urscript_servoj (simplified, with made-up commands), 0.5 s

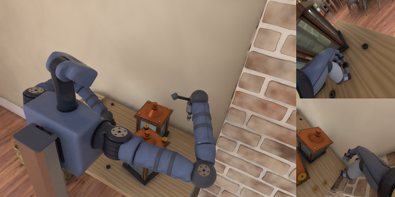R joints 80 85 -58 115 91 -71 12, 477 -365 1205, 5 2 -100, 94 33 6, 38, tips 15 21 124, 24 73 126, 6 74 126, -10 40 66, -21 39 59. L joints 78 23 -120 111 72 -27 -11, 318 -36 864, 0 0 -100, 23 97 0, 10, tips 18 -29 106, 18 -63 108, 6 -44 67, -10 -40 60, -21 -40 54. Torso joints 781. Base. Camera -450 -606 1994, 71 36 -61, 51 -86 7
right: servoj([1.3876, 1.4883, -1.0054, 2.0112, 1.5897, -1.2309, 0.2059])
right: rq_move(155)
right: set_thumb([0.015, 0.021, 0.124])
right: set_index([0.024, 0.073, 0.126])
right: set_middle([0.006, 0.074, 0.126])
right: set_ring([-0.010, 0.040, 0.066])
right: set_little([-0.021, 0.039, 0.059])
left: servoj([1.3562, 0.3935, -2.0870, 1.9346, 1.2550, -0.4675, -0.1921])
left: rq_move(229)
left: set_thumb([0.018, -0.029, 0.106])
left: set_index([0.018, -0.063, 0.108])
left: set_middle([0.006, -0.044, 0.067])
left: set_ring([-0.010, -0.040, 0.060])
left: set_little([-0.021, -0.040, 0.054])
set_torso([0.781])
set_base([0.000, 0.000, 0.0000])

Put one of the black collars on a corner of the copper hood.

right: servoj([1.3852, 1.4905, -1.0072, 2.0129, 1.5887, -1.2271, 0.2057])
right: rq_move(154)
right: set_ring([-0.010, 0.041, 0.065])
right: set_little([-0.021, 0.039, 0.058])
left: servoj([1.3830, 0.4027, -2.0685, 1.9628, 1.2941, -0.4916, -0.2018])
left: rq_move(237)
left: set_thumb([0.017, -0.030, 0.106])
left: set_index([0.018, -0.060, 0.106])
left: set_ring([-0.010, -0.041, 0.059])
left: set_little([-0.021, -0.040, 0.053])
set_torso([0.782])
set_base([0.000, 0.000, -0.0001])
